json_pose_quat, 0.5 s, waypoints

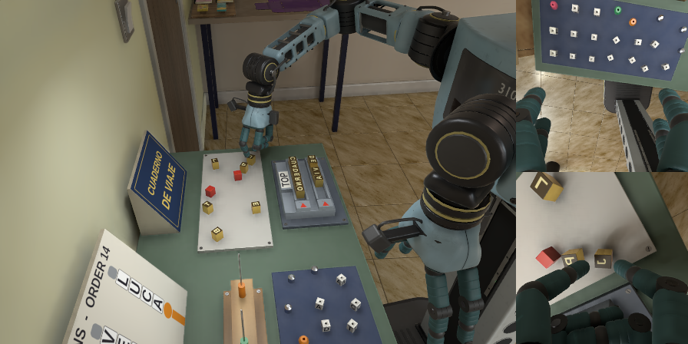R 448 -341 918, 10 12 -99, -65 -75 -15, 24, tips 19 -20 131, 19 20 131, -19 -19 81, -19 12 105. L 360 241 1091, 0 0 -100, 0 -100 0, 112, tips 19 66 131, 19 -66 131, -19 -66 131, -19 66 131. Base. Camera 607 480 1504, -15 -77 -62, -98 21 -3
{"right": {"position": [0.448, -0.341, 0.918], "rotation": [0.071, -0.934, 0.349, -0.025], "gripper": 0.024, "thumb": [0.019, -0.020, 0.131], "index": [0.019, 0.020, 0.131], "middle": [-0.019, -0.019, 0.081], "ring": [-0.019, 0.012, 0.105]}, "left": {"position": [0.360, 0.241, 1.091], "rotation": [0.000, 1.000, 0.001, -0.001], "gripper": 0.112, "thumb": [0.019, 0.066, 0.131], "index": [0.019, -0.066, 0.131], "middle": [-0.019, -0.066, 0.131], "ring": [-0.019, 0.066, 0.131]}, "base": [0.000, 0.000, 0.000]}

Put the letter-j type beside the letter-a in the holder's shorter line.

{"right": {"position": [0.448, -0.340, 0.897], "rotation": [0.071, -0.935, 0.348, -0.026], "middle": [-0.019, -0.022, 0.085], "ring": [-0.019, 0.020, 0.095]}, "left": {"position": [0.360, 0.240, 1.091]}}
